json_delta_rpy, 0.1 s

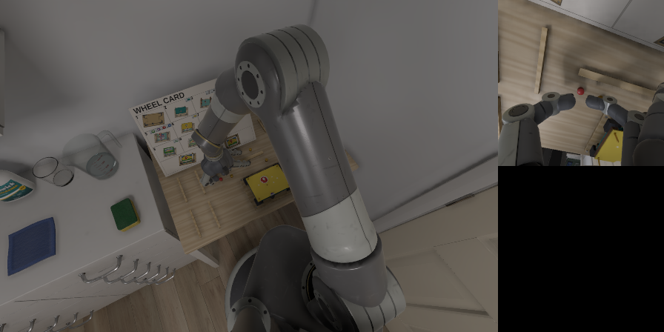R 327 421 32, 1 0 -100, 88 -48 1, 16, tips 0 -21 158, 30 125 157, 0 18 160, -30 119 162. Base. Head 20 62. Camera 1 179 860, 44 16 -88, 35 -94 0

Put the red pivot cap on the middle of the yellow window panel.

{"arm": {"position": {"x": 0.0, "y": 0.6, "z": -3.9}, "ring": {"ring_x": 0.0, "ring_y": -1.0, "ring_z": 0.8}}}
